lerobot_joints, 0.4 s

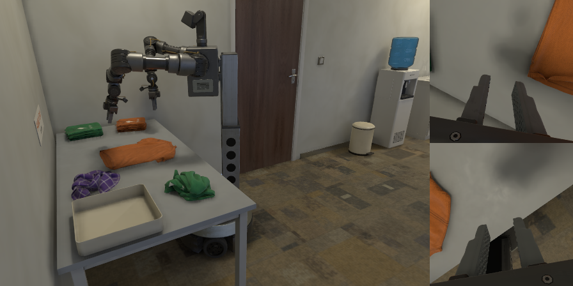R joints 107 17 -123 126 -58 -3 12, 404 -148 972, 0 0 -100, 3 -100 0, 30. L joints 99 20 -119 91 -49 -8 13, 631 129 972, 34 -16 -93, -47 82 -32, 28. Torso joints 809. Base. Camera -28 1827 1454, 1 -93 -36, -100 0 -2
{"right_j1.pos": 106.6, "right_j2.pos": 17.0, "right_j3.pos": -123.3, "right_j4.pos": 126.1, "right_j5.pos": -57.7, "right_j6.pos": -2.9, "right_j7.pos": 12.1, "right_grip.pos": 27, "left_j1.pos": 98.7, "left_j2.pos": 19.7, "left_j3.pos": -118.6, "left_j4.pos": 91.1, "left_j5.pos": -48.8, "left_j6.pos": -8.3, "left_j7.pos": 12.7, "left_grip.pos": 25, "t1.pos": 808.5, "forward.pos": 0.0, "left.pos": 0.0, "turn_left.pos": 0.0}

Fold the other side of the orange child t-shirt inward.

{"right_j1.pos": 106.5, "right_j2.pos": 17.0, "right_j3.pos": -123.3, "right_j4.pos": 126.1, "right_j5.pos": -57.7, "right_j6.pos": -2.9, "right_j7.pos": 12.1, "right_grip.pos": 27, "left_j1.pos": 98.7, "left_j2.pos": 19.7, "left_j3.pos": -118.6, "left_j4.pos": 91.0, "left_j5.pos": -48.7, "left_j6.pos": -8.3, "left_j7.pos": 12.7, "left_grip.pos": 25, "t1.pos": 808.5, "forward.pos": 6.7, "left.pos": 0.2, "turn_left.pos": 4.2}
